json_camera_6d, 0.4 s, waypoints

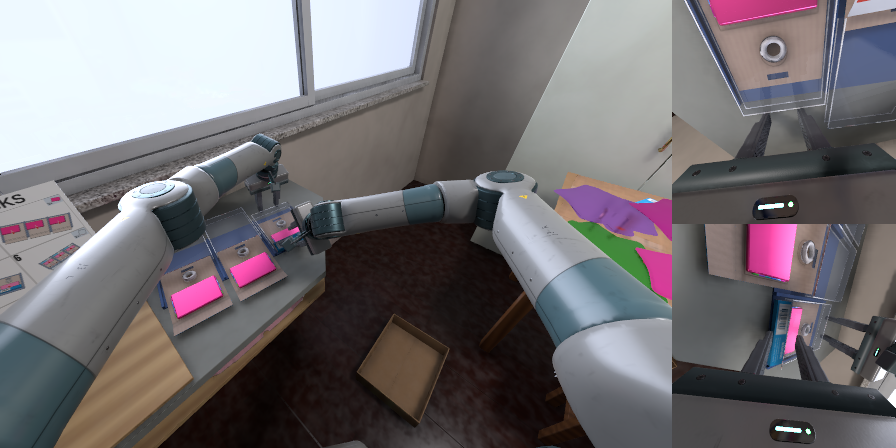R -122 34 751, -41 16 90, -42 -91 -3, 43. L -246 -67 890, -20 53 83, -81 38 -44, 49. Base. Head -9 40. Camera 558, 0 -76 -65
{"right": {"position": [-0.122, 0.034, 0.751], "rotation": [-0.808, 0.386, -0.444, -0.419, -0.908, -0.027], "gripper": 0.043}, "left": {"position": [-0.246, -0.067, 0.890], "rotation": [0.550, 0.757, -0.352, -0.811, 0.384, -0.441], "gripper": 0.049}, "base": [0.000, 0.000, 0.000], "head": [-0.161, 0.706]}

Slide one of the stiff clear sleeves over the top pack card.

{"right": {"position": [-0.132, 0.030, 0.764], "rotation": [-0.808, 0.387, -0.444, -0.420, -0.907, -0.027], "gripper": 0.043}, "left": {"position": [-0.237, -0.056, 0.881], "rotation": [0.550, 0.757, -0.354, -0.811, 0.383, -0.442], "gripper": 0.049}, "base": [0.000, 0.000, -0.001], "head": [-0.161, 0.706]}
